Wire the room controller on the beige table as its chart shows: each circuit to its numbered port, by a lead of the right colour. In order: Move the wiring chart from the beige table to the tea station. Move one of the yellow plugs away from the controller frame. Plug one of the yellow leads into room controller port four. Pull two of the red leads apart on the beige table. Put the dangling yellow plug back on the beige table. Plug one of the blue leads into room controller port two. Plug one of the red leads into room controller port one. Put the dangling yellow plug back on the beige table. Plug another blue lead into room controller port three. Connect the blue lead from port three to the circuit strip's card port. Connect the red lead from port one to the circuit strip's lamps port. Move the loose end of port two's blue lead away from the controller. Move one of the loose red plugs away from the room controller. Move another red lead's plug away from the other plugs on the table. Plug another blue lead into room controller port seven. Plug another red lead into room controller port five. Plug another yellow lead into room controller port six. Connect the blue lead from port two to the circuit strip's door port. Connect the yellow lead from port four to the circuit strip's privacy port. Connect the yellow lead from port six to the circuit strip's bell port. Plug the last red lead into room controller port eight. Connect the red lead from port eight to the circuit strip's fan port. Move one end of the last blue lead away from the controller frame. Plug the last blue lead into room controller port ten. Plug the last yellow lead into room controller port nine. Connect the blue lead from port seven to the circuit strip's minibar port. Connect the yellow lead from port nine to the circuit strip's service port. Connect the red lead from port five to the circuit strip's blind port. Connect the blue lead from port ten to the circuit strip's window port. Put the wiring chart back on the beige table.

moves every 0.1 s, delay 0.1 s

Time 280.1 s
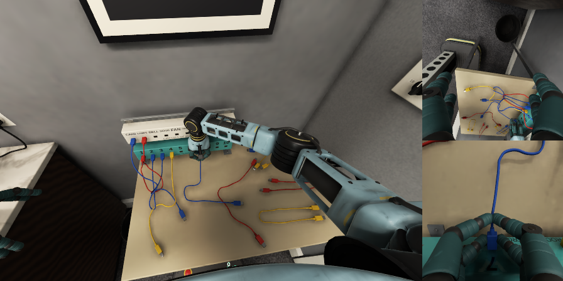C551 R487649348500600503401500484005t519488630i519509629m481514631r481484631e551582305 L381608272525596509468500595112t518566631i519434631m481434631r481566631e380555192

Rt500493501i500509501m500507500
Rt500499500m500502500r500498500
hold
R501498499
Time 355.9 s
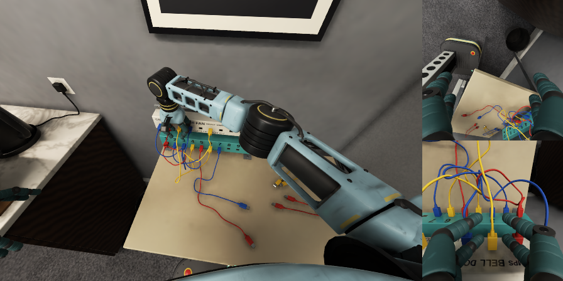C551 R467616352501600506401500512027t519478631i519521631m481522632r481479631e531562305 L381608272525596509467500595112t519566631i519434631m481434631r481566631e380546192

R521482460499493500500e542502514
R538489463499488500500
R553496468498484499500
R562500471498482499500
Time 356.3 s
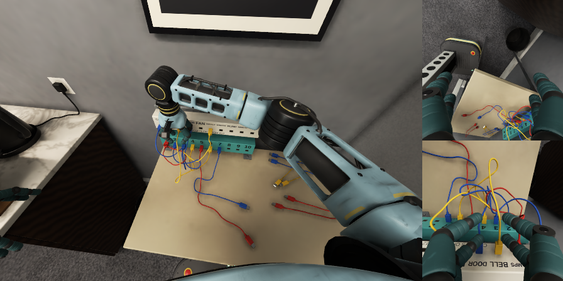C551 R474610339499600507400499503027t519478631i519521631m481521632r481479631e549564310 L382608272525596509467500595112t519566631i519434631m481434631r481566631e380546192

R566502473497481499500
R566503476497481499500
R567502480497481499500
R568503483497480499500e563499483
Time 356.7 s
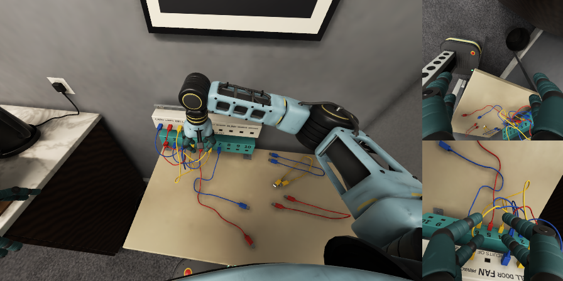C551 R495610330498600506402499481027t519478631i519521631m481521632r481479631e573567308 L381608272525596509468500595112t519566631i519434631m481434631r481566631e380546192

R568506483498480498500e562496478
R567509482498480498500
R565516481498481498500
R563522481498481499500
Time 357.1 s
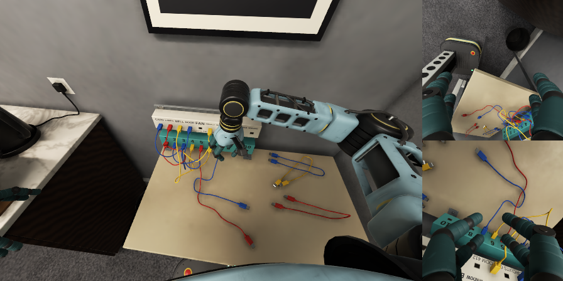C551 R518613325498600504409500458027t519478631i519521631m481521632r481479631e594566299 L381608272525596509467500595112t519566631i519434631m481434631r481566631e380546192

R561527481498482499500
R561529481498482499500
R561530481498482498500
R561530481499482498500
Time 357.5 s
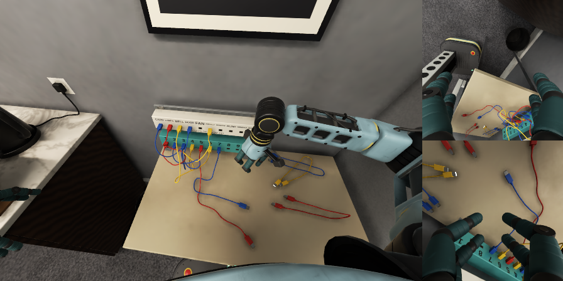C551 R538622318498600502420500439027t519478631i519521631m481521632r481479631e611565284 L381608272525596509467500595112t519566631i519434631m481434631r481566631e380546192

R560529481499482499500
R560529481499482499500
R560529481499482499500
R560529481499482499500
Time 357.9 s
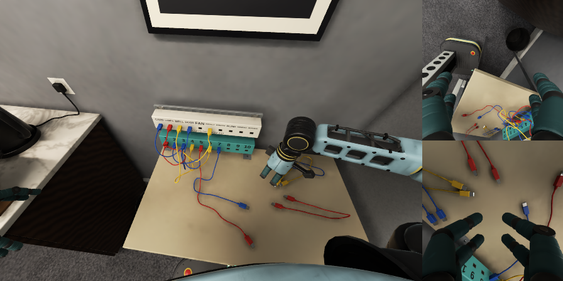C551 R559632312499600501436500424027t519478631i519521631m481521632r481479631e621559267 L381608272525596509467500595112t519566631i519434631m481434631r481566631e379546193

R560529481500482499500
R559529482500482498500
R554531483500483498500
R547532485500486498500
